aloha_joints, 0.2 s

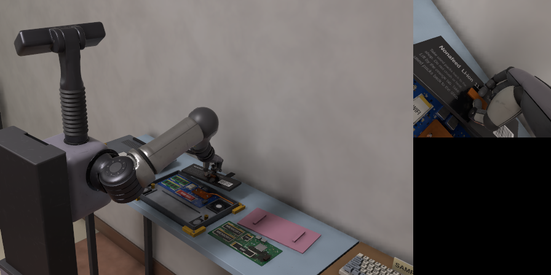R joints 116 15 37 89 72 35 -91, 598 -44 59, 0 0 -100, 100 0 0, 3, tips 14 26 91, 15 46 92, 6 38 53, -8 35 48. Torso joints 741. Base. Camera -699 -1060 991, 70 57 -43, 64 -77 3
[2.020, 0.264, 0.641, 1.551, 1.263, 0.609, -1.595, 0.04, 0.014, 0.026, 0.091, 0.015, 0.046, 0.092, 0.006, 0.038, 0.053, -0.008, 0.035, 0.048, 0.741, 0.000, 0.000, 0.000]

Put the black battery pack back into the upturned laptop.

[2.113, 0.302, 0.637, 1.840, 1.075, 0.724, -1.292, 0.00, 0.016, 0.043, 0.081, 0.019, 0.032, 0.081, 0.006, 0.038, 0.053, -0.008, 0.036, 0.047, 0.741, 0.000, 0.000, 0.000]
